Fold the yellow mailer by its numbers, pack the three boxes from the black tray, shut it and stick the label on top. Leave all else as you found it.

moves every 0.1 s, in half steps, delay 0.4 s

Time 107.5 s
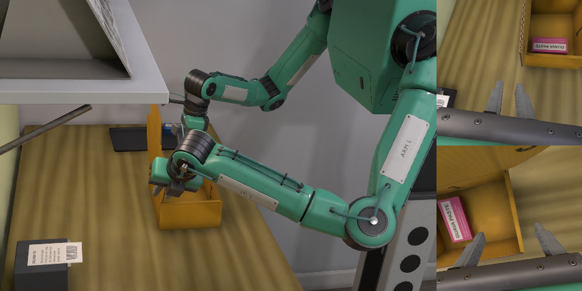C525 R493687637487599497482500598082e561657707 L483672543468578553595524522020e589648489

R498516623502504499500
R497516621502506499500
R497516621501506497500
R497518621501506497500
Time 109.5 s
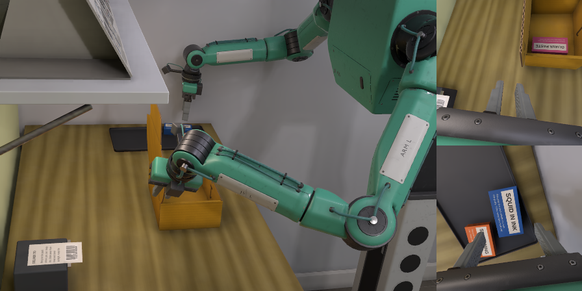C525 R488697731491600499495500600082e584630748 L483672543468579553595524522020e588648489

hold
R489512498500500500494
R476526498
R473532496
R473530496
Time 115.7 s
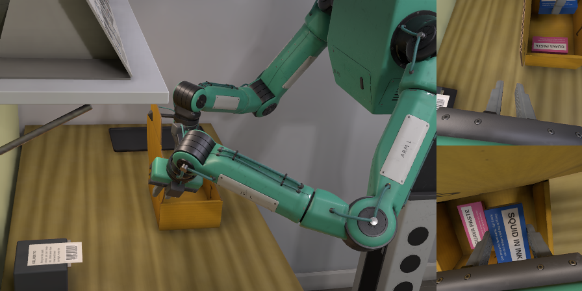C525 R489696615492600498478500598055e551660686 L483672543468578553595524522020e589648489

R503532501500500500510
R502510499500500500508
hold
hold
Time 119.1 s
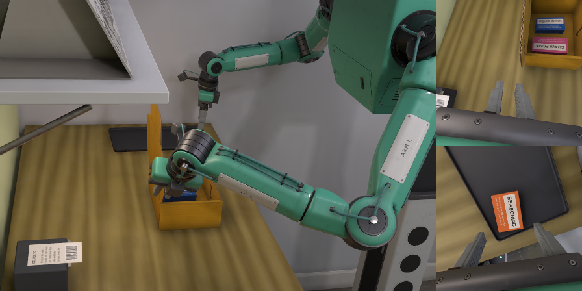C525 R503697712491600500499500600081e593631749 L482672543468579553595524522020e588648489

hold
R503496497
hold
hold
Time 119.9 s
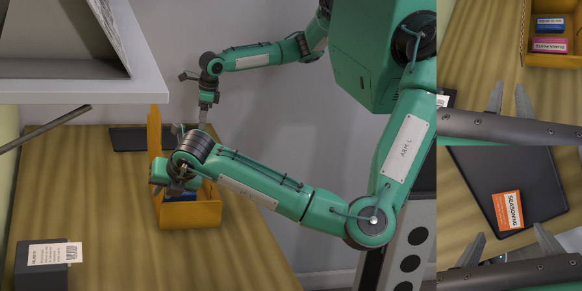C525 R503697712491600500499500600081e593631749 L483672543468579553595524522020e588648489

R485548499
R497548499501502502489
R504532499
R504516499
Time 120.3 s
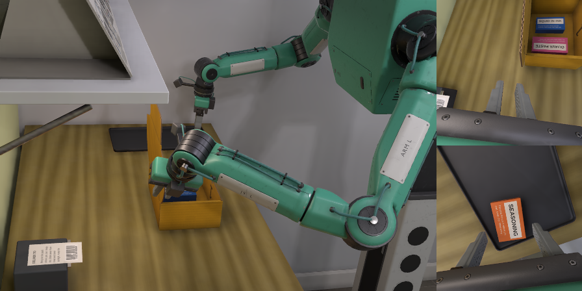C525 R498705713491600500499500600076e588636744 L482672543468579553595524522020e588648489

hold
hold
hold
hold
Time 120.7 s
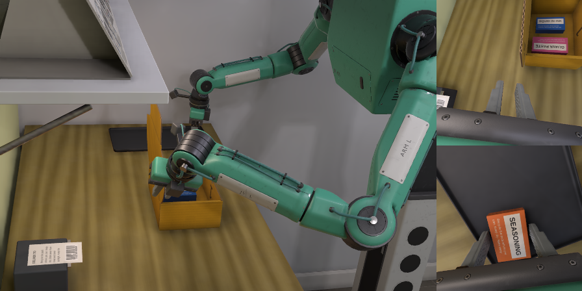C525 R497714713491600500500500600065e588640741 L483672543468578553595524522020e588648489

R502500499500500500497
hold
hold
R502500499500500500497
hold
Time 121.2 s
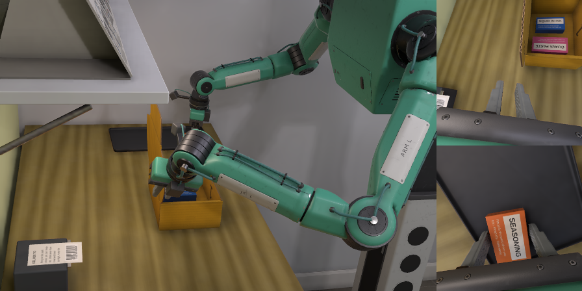C525 R497714713491600500500500600065e588640741 L483672543468578553595524522020e588648489

R502500499500500500497
hold
R502500499500500500497
R502472499
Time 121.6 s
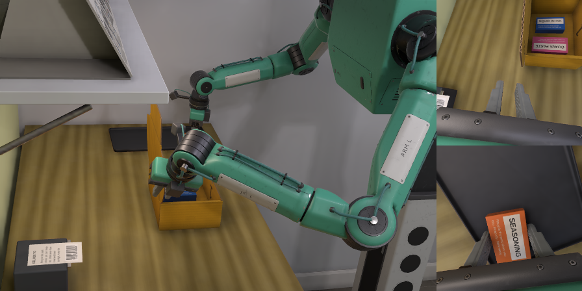C525 R497714713491600500500500600059e588640741 L483672543468578553595524522020e588648489

R502422499
R502402476501496502500
R504426431498494501500
R500452396500494500500
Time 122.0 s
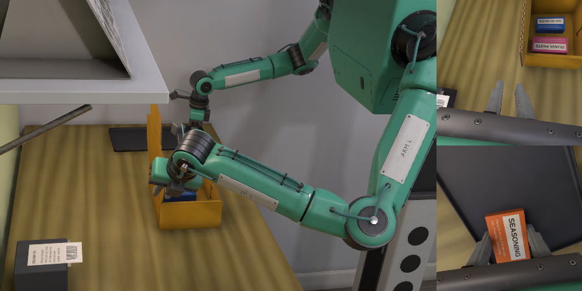C525 R497714713492600500500500600055e588639742 L483672543468578553595524522020e588648489

R498466382500492500500
R498468378500490500500
R501470379500492500500
R501468379500492500500
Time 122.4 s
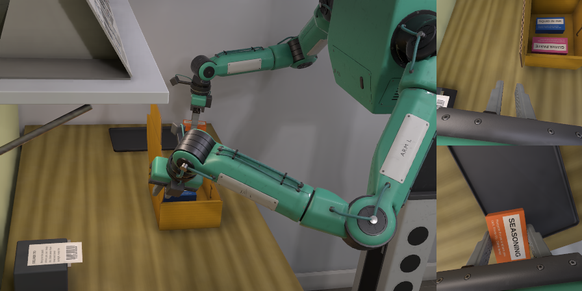C525 R497698703491600500497500600055e584637743 L483672543468579553595524522020e588648489

R500468382498492501500
R500474382498492501500
R501484379500492500500
R501494379500494500500
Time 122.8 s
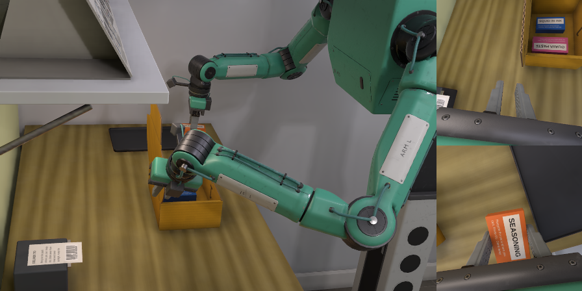C525 R496691677491600500491499600055e573646731 L482672543468579553595524522020e588648489

R501502379498496501500
R501506379498496501500
R500506377500494500500
R499506380500494500500
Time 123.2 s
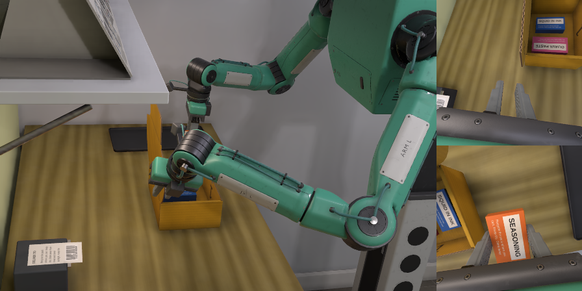C525 R495687650491600499485499599055e562655713 L483672543468579553595524522020e588648489

R499506380498496501500
R501506379498496501500
R501506379500494500500
R502504408
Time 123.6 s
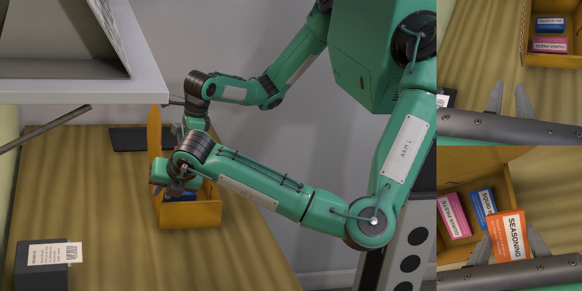C525 R495689623491600499481499598055e553660691 L483672543468578553595524522020e588648489

R502500457
hold
hold
hold
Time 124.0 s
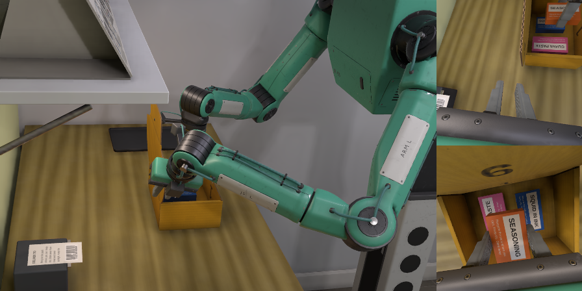C525 R494691597492600499478499597055e548660671 L483672542468578553595524522020e589648489

hold
R501498502
R499500504
hold
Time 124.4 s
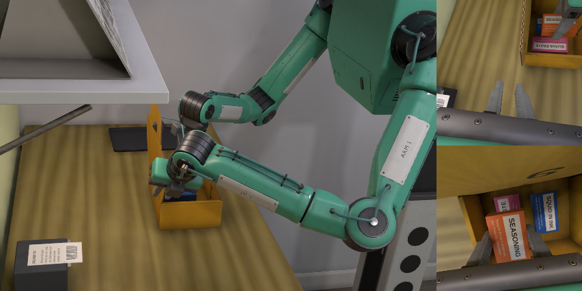C525 R494691594492600499478500598055e548660670 L483672543468578553595524522020e589648489

hold
hold
hold
R501526502
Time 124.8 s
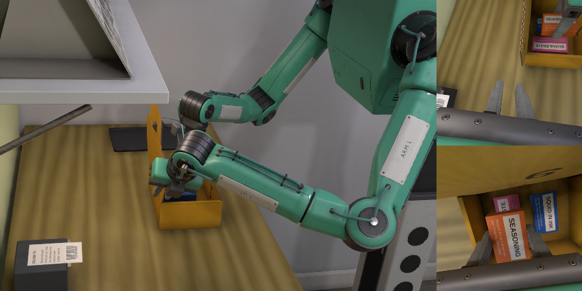C525 R494691594492600499478500597055e548660670 L483672542468578553595524522020e589648489

R501556502
R503566503
R503562503
R503554501
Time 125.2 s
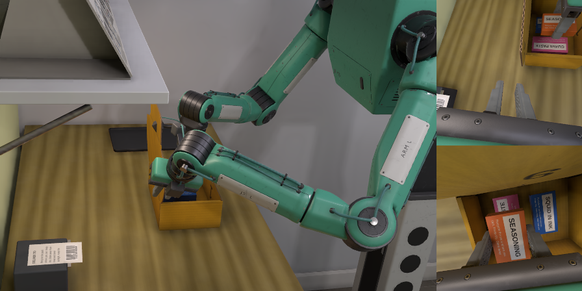C525 R494693594492600498478500597055e548660670 L483672542468578553595524522020e589648489

R503542501498498501508
R501520502
hold
hold
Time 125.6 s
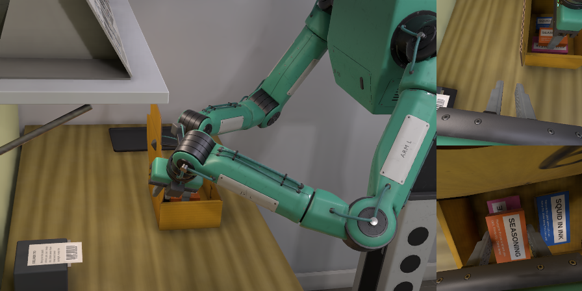C525 R494707594492600499478500598055e552662671 L483672543468578553595524522020e589648489

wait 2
R505460502499502504506
R510420503500502506500
R512404504498500507500e482490508
R510414511498500507472
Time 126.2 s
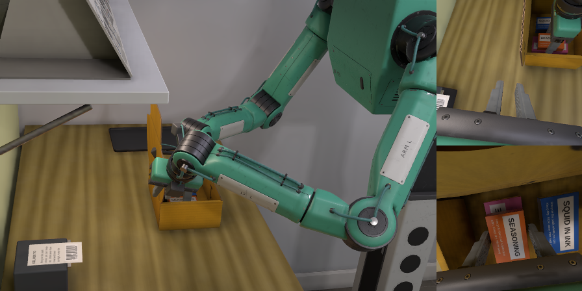C525 R494710594492600498477500597063e553663671 L483672542468578553595524522020e589648489

R502444542498500507500
R494478574498500507500
R491494592499500509500
R489496592497500510500
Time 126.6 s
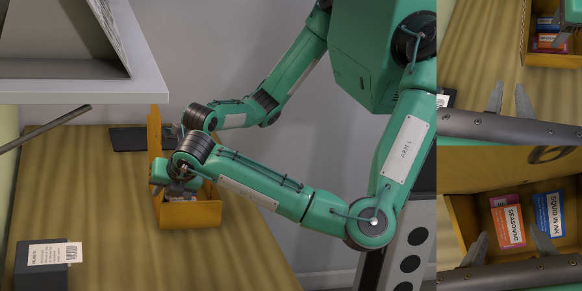C525 R496694595487599497478500597067e550661674 L483672542468578553595524522020e589648489

R491496590497500510500
R488500589498500511500
R483510586498500511500
R480516579498500511500
